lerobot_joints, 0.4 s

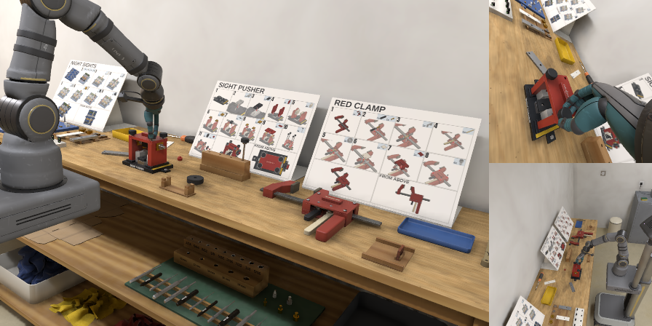R joints -2 5 -13 125 52 35 -87, 448 11 118, 0 0 -100, 81 59 0, 16, tips 12 25 104, 20 54 105, 5 54 105. Torso joints 558. Base. Camera -444 -924 422, 80 53 -28, 57 -82 7
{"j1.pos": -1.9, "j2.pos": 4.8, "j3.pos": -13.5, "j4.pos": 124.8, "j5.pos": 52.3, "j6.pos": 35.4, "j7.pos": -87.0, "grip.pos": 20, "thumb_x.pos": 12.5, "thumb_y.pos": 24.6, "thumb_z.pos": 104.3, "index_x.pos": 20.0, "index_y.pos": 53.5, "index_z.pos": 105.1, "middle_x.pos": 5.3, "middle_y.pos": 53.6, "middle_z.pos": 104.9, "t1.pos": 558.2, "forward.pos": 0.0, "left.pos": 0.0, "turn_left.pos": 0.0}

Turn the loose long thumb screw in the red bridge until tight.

{"j1.pos": -6.1, "j2.pos": -1.4, "j3.pos": -9.5, "j4.pos": 131.6, "j5.pos": 26.6, "j6.pos": 15.0, "j7.pos": -35.0, "grip.pos": 2, "thumb_x.pos": 14.4, "thumb_y.pos": 43.9, "thumb_z.pos": 97.5, "index_x.pos": 18.1, "index_y.pos": 43.1, "index_z.pos": 101.6, "middle_x.pos": 4.9, "middle_y.pos": 44.5, "middle_z.pos": 101.1, "t1.pos": 558.3, "forward.pos": 0.0, "left.pos": 0.2, "turn_left.pos": 0.0}
